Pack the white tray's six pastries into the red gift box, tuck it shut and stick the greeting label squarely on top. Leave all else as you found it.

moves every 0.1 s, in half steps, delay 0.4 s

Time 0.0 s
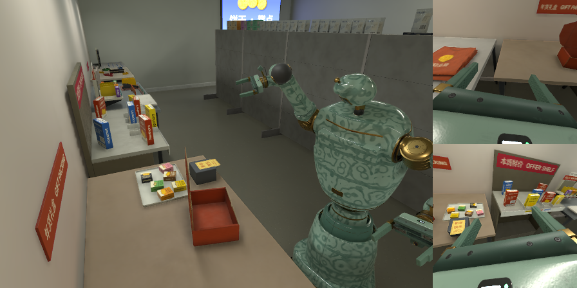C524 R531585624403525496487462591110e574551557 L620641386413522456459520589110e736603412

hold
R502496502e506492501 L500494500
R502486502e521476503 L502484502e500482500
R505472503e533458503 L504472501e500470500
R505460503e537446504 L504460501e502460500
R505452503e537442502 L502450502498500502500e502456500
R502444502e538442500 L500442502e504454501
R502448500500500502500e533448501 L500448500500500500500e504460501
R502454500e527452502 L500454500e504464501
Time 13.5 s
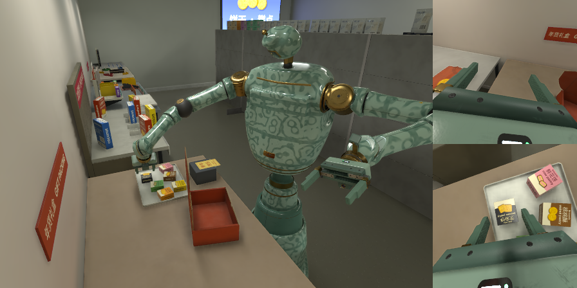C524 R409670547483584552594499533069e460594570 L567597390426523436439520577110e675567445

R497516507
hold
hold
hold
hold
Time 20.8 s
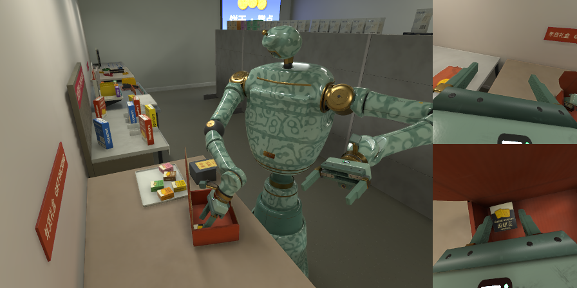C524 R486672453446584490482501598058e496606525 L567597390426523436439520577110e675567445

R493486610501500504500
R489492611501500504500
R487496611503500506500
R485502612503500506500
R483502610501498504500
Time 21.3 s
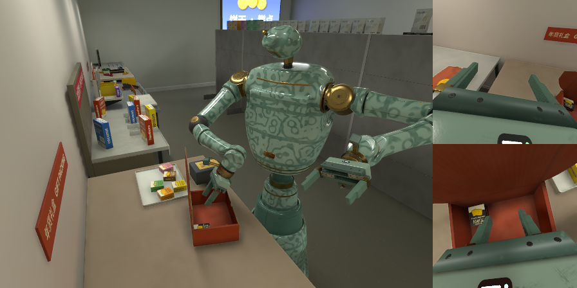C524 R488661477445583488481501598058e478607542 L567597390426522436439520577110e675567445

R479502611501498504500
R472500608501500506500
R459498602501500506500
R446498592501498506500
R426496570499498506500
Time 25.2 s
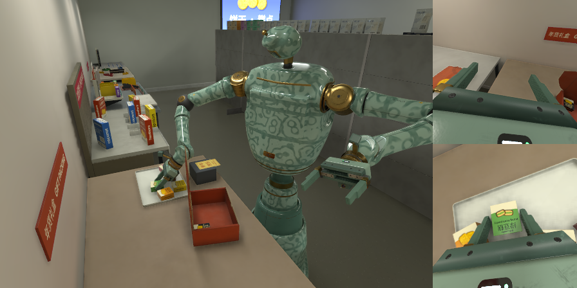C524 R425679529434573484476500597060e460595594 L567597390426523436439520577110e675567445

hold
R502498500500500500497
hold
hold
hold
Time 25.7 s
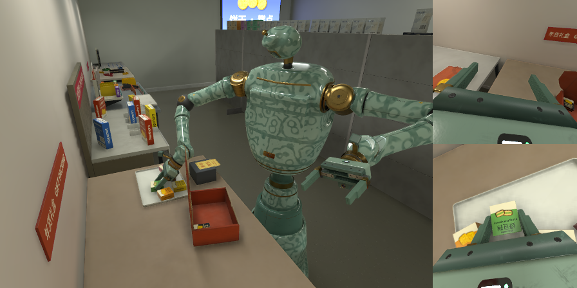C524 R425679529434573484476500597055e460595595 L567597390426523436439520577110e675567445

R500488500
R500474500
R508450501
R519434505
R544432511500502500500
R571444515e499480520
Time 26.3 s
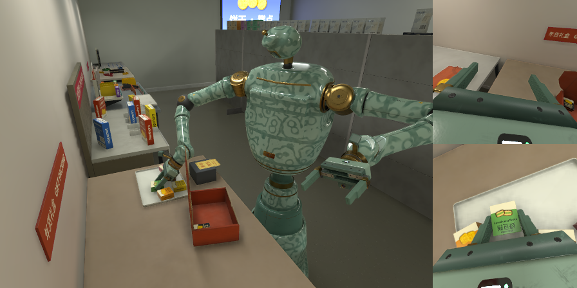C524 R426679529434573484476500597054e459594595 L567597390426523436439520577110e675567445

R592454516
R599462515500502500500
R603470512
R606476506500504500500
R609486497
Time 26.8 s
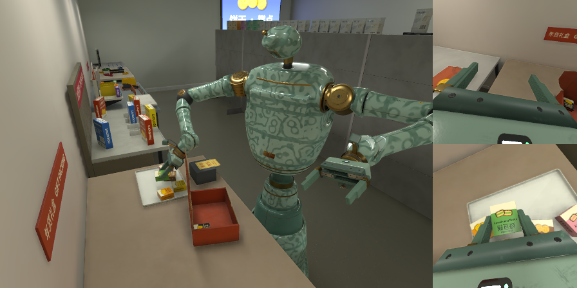C524 R434664531434573484477500597054e459588601 L567597390426522436439520577110e675567445

R609492485
R600498466502502500500e513562415
R591500447502504500500
R569500424
R550500407500502500500
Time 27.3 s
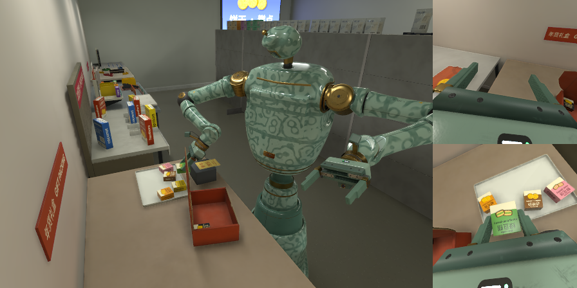C524 R461656533434573485478501598054e460593598 L567597390426523436439520577110e675567445

R531502398
R518502394
R509502391498502500500
R505502392
R501502392
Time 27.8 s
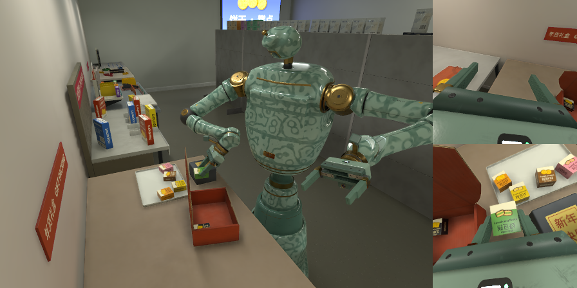C524 R481656517433573486480500598054e466609574 L567597390426523436439520577110e675567445

R499502393
R500502397498500500500
R499500405
R499500431
R498500460
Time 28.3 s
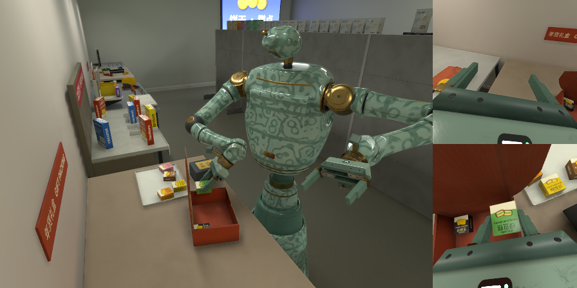C524 R484657489433573488482500598054e475610550 L567597390426523436439520577110e675567445

R498498484
hold
hold
hold
R500500500
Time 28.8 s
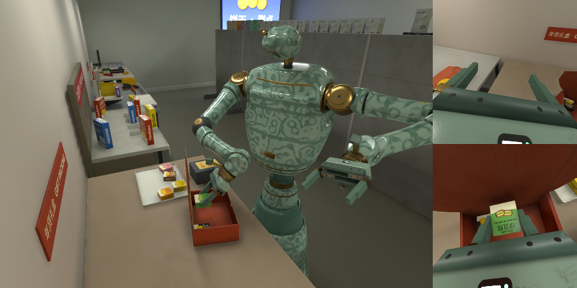C524 R484658468433573488483500598054e484607536 L567597390426523436439520577110e675567445

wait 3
R496508501
R492518499
R490536500
R492552499500502500500
R494560499
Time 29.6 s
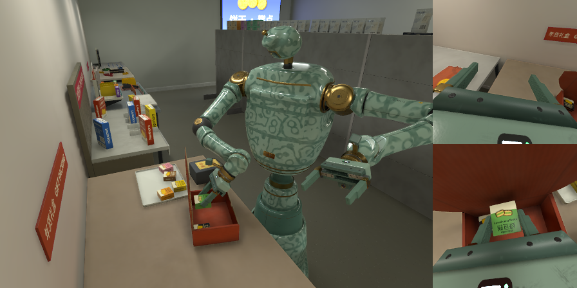C524 R484658468433573488482500598054e484607535 L567597390426523436439520577110e675567445

R498558500
R500550500
R500540500
R502530498
R503518493
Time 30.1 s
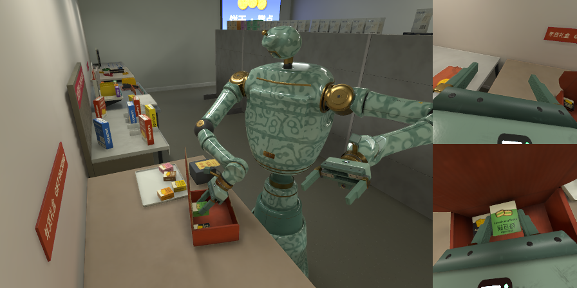C524 R482669467433573489483500599054e487610535 L567597390426523436439520577110e675567445

R503508491
R503504491
R502500498
R499500506
hold
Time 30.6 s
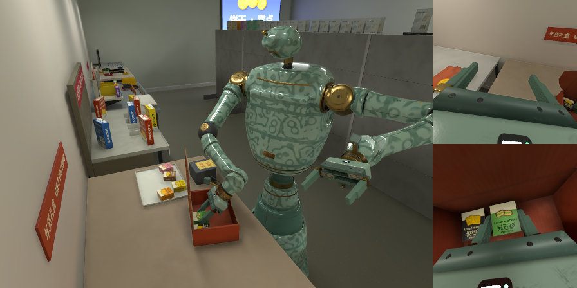C524 R482679467433573489483500599054e491613534 L567597390426523436439520577110e675567445

R499500504500500500505
hold
hold
hold
R500488500
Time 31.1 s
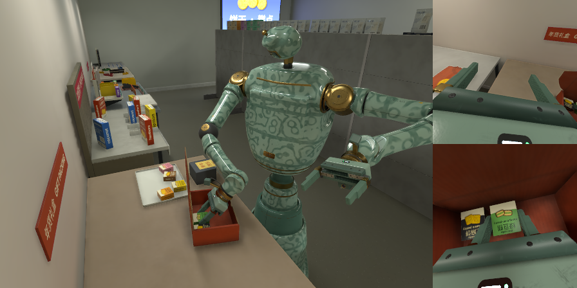C524 R482679466433573489483500599054e491613534 L567597390426523436439520577110e675567445

R502472502
R508450513e475484510
R516436528
R522434553500498500500
R526442577502496498500
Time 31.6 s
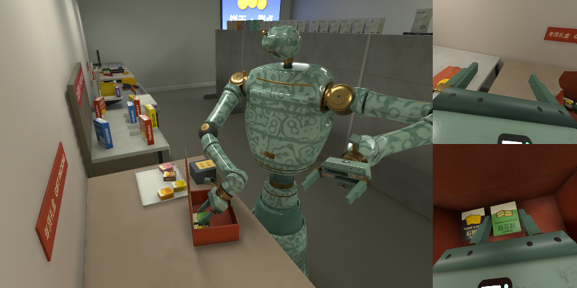C524 R482678466433573489483500599059e491613534 L567597390426523436439520577110e675567445

R517458597504492497500
R504476605504490497500
R493490612504490497500e447498589
R487498613504490497500
R483502614503488495500
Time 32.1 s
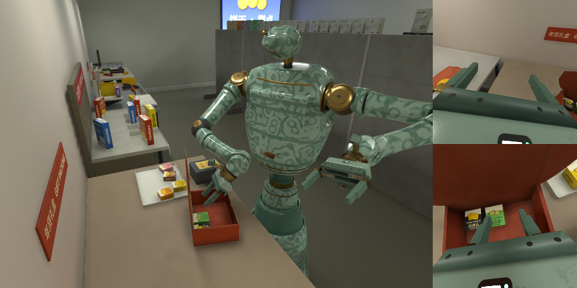C524 R487662479434574486480501598059e482611542 L567597390426522436439520577110e675567445

R481504614503488495500
R475502611503488495500
R466498609504488497500
R453498600503488495500
R440498592501488496500
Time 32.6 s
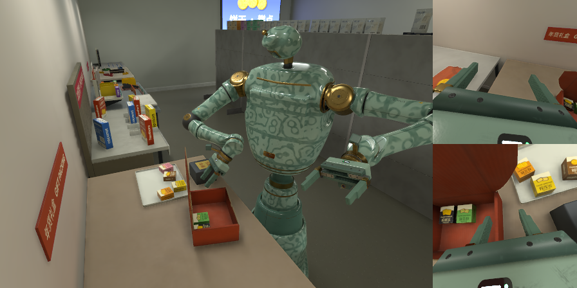C524 R485660507438576480469500595059e469610565 L567597390426522436439520577110e675567445

R428500584501486496500
R421500577503486495500
R416502574503486495500
R416506572501486496505
R421510575501486496500
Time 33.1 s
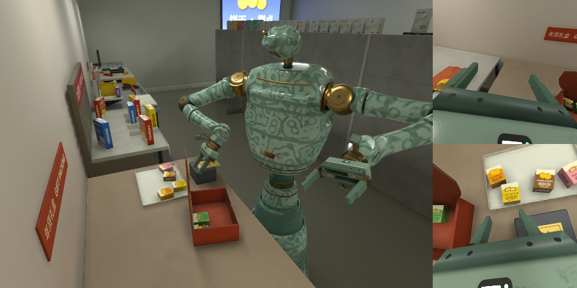C524 R473660533444579475459499591059e461597597 L567597390426522436439520577110e675567445

R423514577501488496507
R428520580501488496500
R431524580501486496505
R435524579501488496500
R443522574501490496500
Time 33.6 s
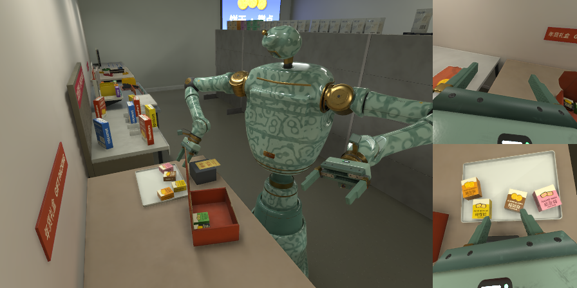C524 R452662553450582471448499585069e467578625 L567597390426522436439520577110e675567445

R458516555500492498500
R475510532500494500500
R490504514
hold
hold
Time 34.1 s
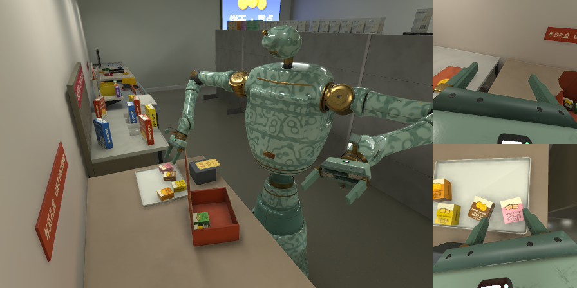C524 R434668573456584467440500580074e475569636 L567597390426523436439520577110e675567445

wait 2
R499506496
R497516492500502498497
R492528489
R490534487500502500497
R490534489
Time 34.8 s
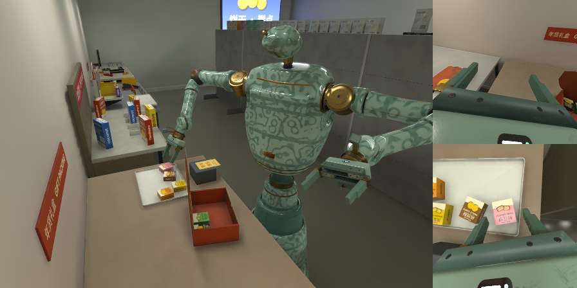C524 R432669575457584466438500579074e475568637 L567597390426523436439520577110e675567445

R491530491500500500497
R493524493
R495516497
hold
hold
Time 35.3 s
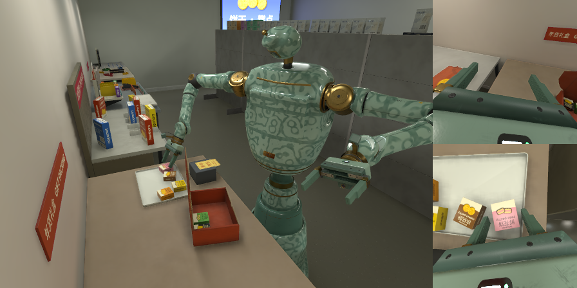C524 R430676573457584467439500579068e472573632 L567597390426523436439520577110e675567445

hold
R500500500502500500497
R500500500500500500496
hold
R500498500500502500497
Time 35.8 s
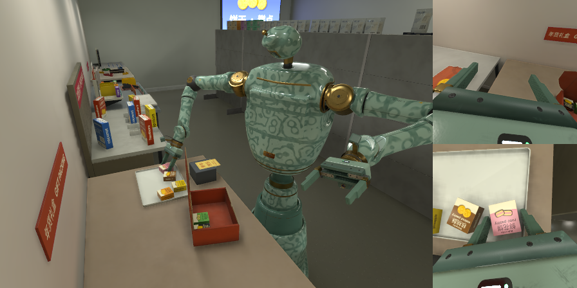C524 R429680572457584466439500579065e470576630 L567597390426523436439520577110e675567445

hold
R502500500500500500497
hold
R500500500500500500497
hold
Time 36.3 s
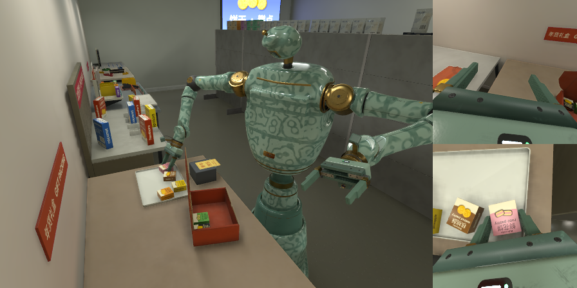C524 R429680572457584467439500580058e470576630 L567597390426523436439520577110e675567445

hold
hold
hold
R500486502
R502470500
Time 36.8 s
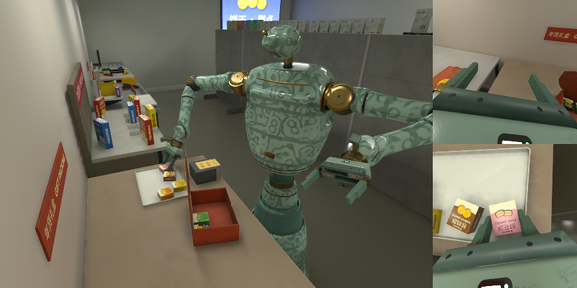C524 R429680572457584467439500580054e470576630 L567597390426523436439520577110e675567445

R507444491
R515428479500504500500
R536432460500508500500
R555446437500510500500
R567458425500512500500
R570464420500514500500
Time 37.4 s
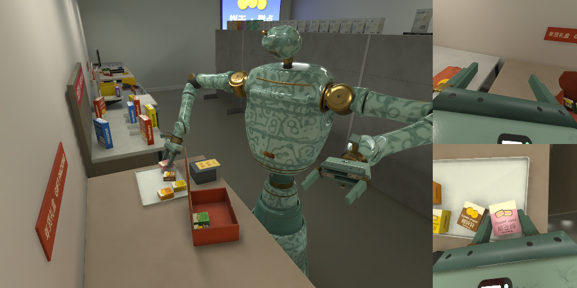C524 R430672571457584467440500580054e472573632 L567597390426523436439520577110e675567445

R575470421500514500500
R581476423500514500500e457534432
R586486426500514500500
R584490426500514502500
R586498428500514500500
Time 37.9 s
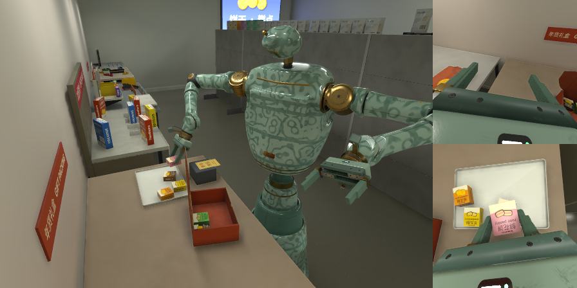C524 R446659554454584472448500586054e470573631 L567597390426523436439520577110e675567445

R581500425500514500500
R574500418500516500500
R563500409500516500500e496548357
R547500400500514500500
R532500394500514500500
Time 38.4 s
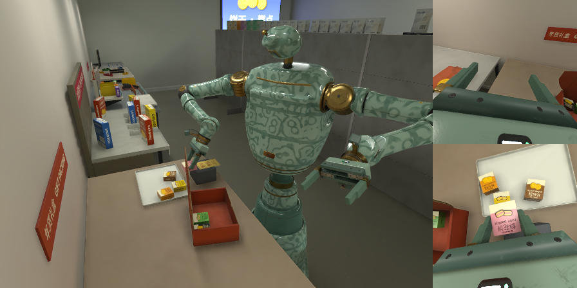C524 R468656534450584478459500591054e460585608 L567597390426523436439520577110e675567445

R519502392500514500500
R511502389498514500500
R505504392498514500500
R502504398498512500500
R501502427498508500500
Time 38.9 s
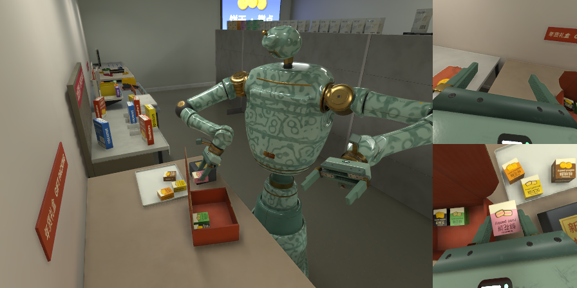C524 R481657509448584485472500596054e460597572 L567597390426523436439520577110e675567445

R499502458
R497500482
R497500496500500498500
hold
hold
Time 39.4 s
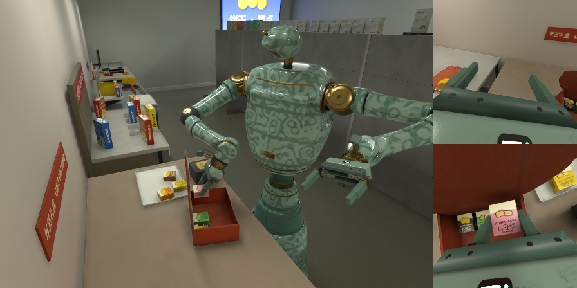C524 R482658485446584491482500598054e469599548 L567597390426523436439520577110e675567445

hold
R498506500
R494516499
R490534500500500502500
R488548500
R490554500
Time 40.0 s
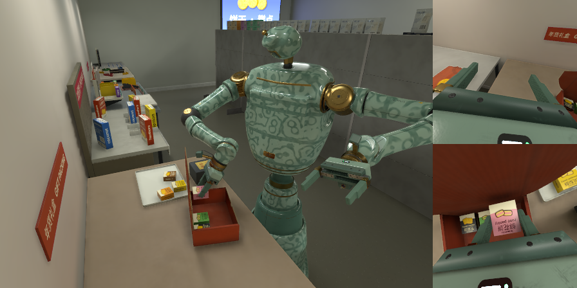C524 R482658483447584491483500598054e470599547 L567597390426523436439520577110e675567445

R494552501498500500500
R499544504
R501536506
R501530504
R500526502
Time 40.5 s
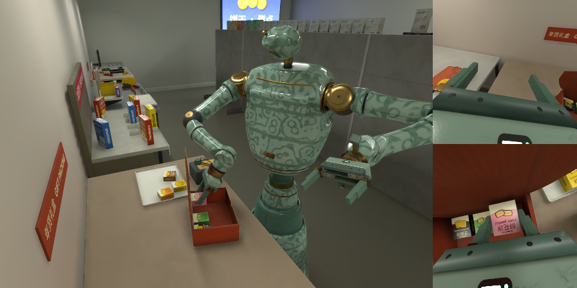C524 R479668483446584491483499599054e472604547 L567597390426523436439520577110e675567445

R500520502
R500514502500500500505
hold
R500502500
hold
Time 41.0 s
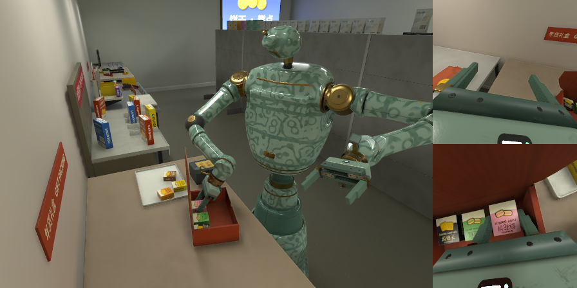C524 R479678484446584491483500599054e475608548 L567597390426523436439520577110e675567445

hold
hold
R500486502
R502470502
R508448501
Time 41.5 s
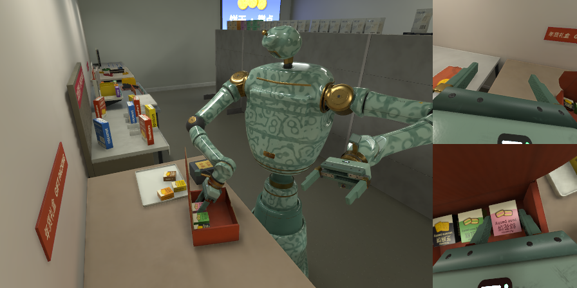C524 R479680484446584491483500599059e475609548 L567597390426523436439520577110e675567445

R517428505
R530416526502500498500
R541424552501498496500e471464519
R536452587503494495500e464474544
R529484619505490493500
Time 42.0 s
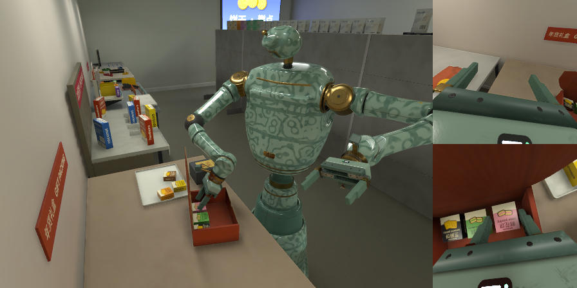C524 R480672484446584490483500599059e474607548 L567597390426523436439520577110e675567445

R519506637505492491500
R508508639505496491500
R491508639504506489500
R473506636504514489500
R447502624504524489500
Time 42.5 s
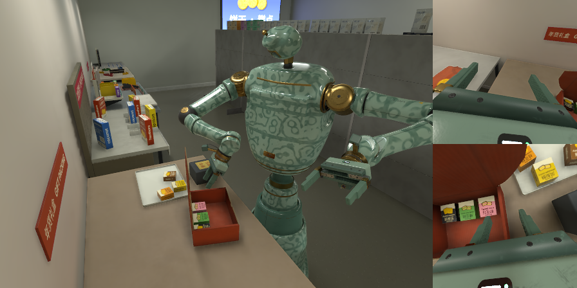C524 R489659504451586489477500597059e466601558 L567597390426523436440520577110e675567445

R422500609502532490500
R398500583502534490500
R381500555500530490500
R373500518500520490500
R375504487500508490506
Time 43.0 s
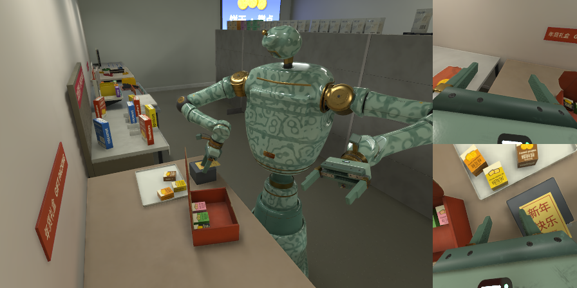C524 R481660538458591496488499599059e459595590 L567597390426522436440520577110e675567445

R393510450500486488500
R419516420500464488507
R450522401500448490500
R476522397499442492505
R490522398499442494500
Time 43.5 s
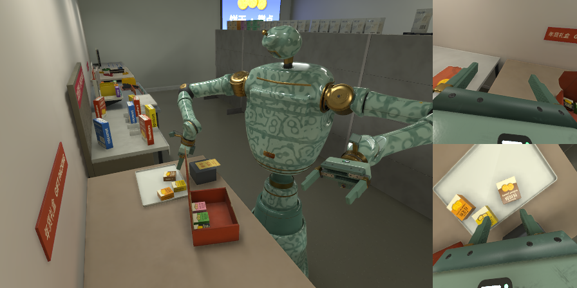C524 R451661545467594504506498600065e460583610 L567597390426523436439520577110e675567445

R496520410499446496500
R500514433499460496500e498512448
R502508461500474498500e497500468
R503504483e500500486
hold
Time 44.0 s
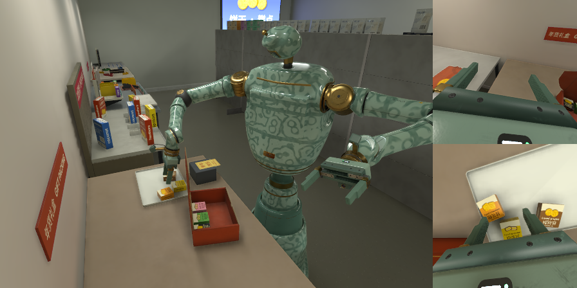C524 R440667520478597492461499592075e457588594 L567597390426523436439520577110e675567445

hold
R502500500
hold
hold
hold
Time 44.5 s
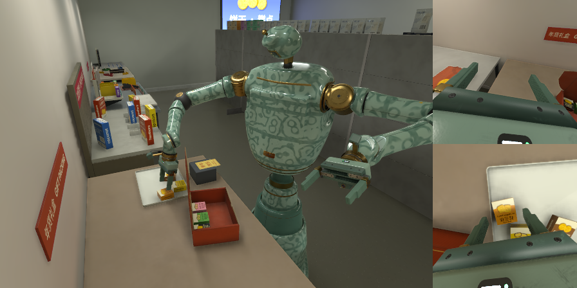C524 R440669513481597488447500585075e457590586 L567597390426523436439520577110e675567445

R500506500500500500497
R500516498500500500496
R499530496500500500497
R499538496
R499538496500502500497
R498534498
R498526498
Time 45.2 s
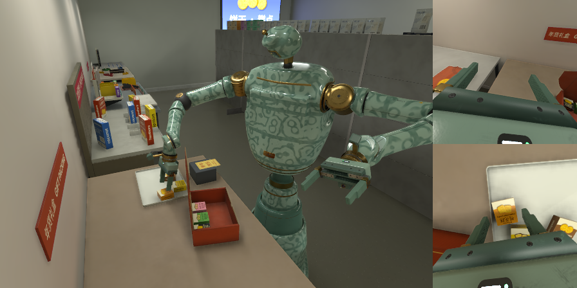C524 R440670512481597488447500585071e457591586 L567597390426523436439520577110e675567445

R498516500
R500506500
hold
R500498500500500500497
R500500500500500500496
